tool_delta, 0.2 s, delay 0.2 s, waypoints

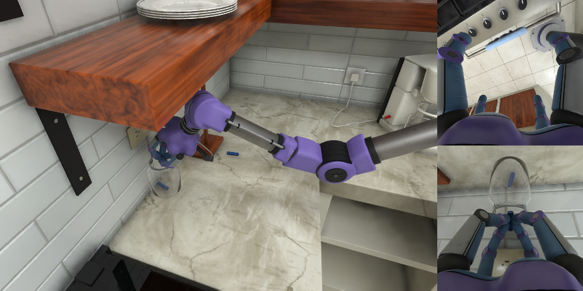R -199 569 718, -57 78 26, -80 -45 -40, 8, tips 0 -14 175, 14 3 176, 4 14 175, -12 -3 175. L 218 427 -133, 0 100 0, -1 0 100, 195, tips 0 110 179, 110 0 179, 0 -110 179, -110 0 179. Camera 726, -1 60 80, 100 2 0

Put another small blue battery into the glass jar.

R501499501501500500492t501505497i491496495m496491495r507504496 L500500500
